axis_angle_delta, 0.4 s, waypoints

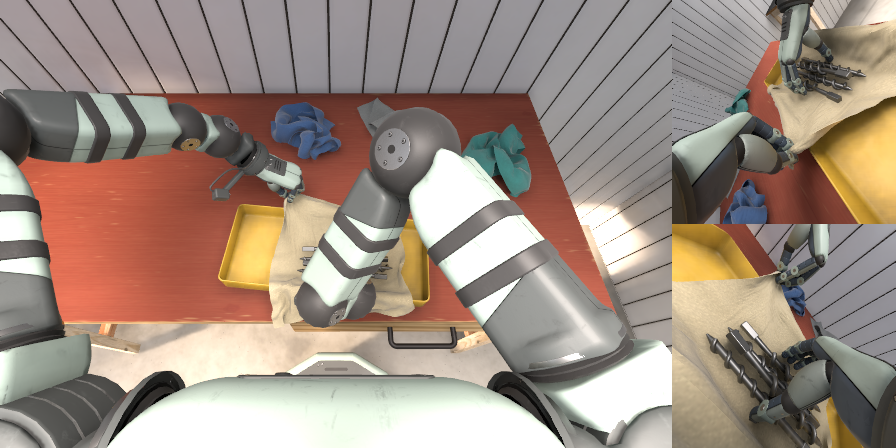R 375 -8 873, 16 1 -99, 99 2 16, 76, tips 13 -6 104, 17 82 105, 3 83 105, -11 81 102. L 497 102 924, 8 -1 -100, 8 100 0, 0, tips 11 -34 104, 19 -40 105, 3 -42 106, -11 -38 102. Base. Head 0 62. Camera 119 2 1514, 47 0 -88, 0 -100 0

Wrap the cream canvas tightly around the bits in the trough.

right position: 0.1 0.0 0.9; rotation: -0.04 0.97 0.22 0.1; gripper: 7.5; thumb: 0.0 0.1 0.1; index: 0.0 0.0 0.0; middle: 0.0 0.0 0.0; ring: 0.0 -0.1 0.0
left position: 0.0 0.0 0.0; rotation: 0.99 0.11 -0.07 0.1; gripper: 0.1; thumb: 0.8 -3.9 -2.6; index: -0.5 2.5 -1.5; middle: 0.2 1.4 -0.8; ring: 0.0 0.0 0.0
base: 0.0 0.0 0.0
head: 0.1 -0.1
